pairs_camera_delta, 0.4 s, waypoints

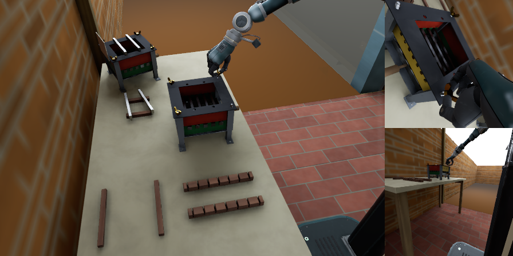R 104 -220 1129, -7 63 77, -79 44 -43, 4, tips 18 33 106, 18 59 107, 7 44 68, -10 41 61, -22 40 55. Base. Camera 1594, -4 -73 -68

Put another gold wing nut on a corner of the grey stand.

position x=+1 y=+10 z=+10 rotation rx=+0.0 ry=-0.2 rz=+0.4 grip=-2 thumb thumb_x=+0 thumb_y=+1 thumb_z=+0 index index_x=+1 index_y=-2 index_z=-1 middle middle_x=+0 middle_y=+0 middle_z=+0 ring ring_x=+0 ring_y=+0 ring_z=+0 little little_x=+0 little_y=+0 little_z=+0
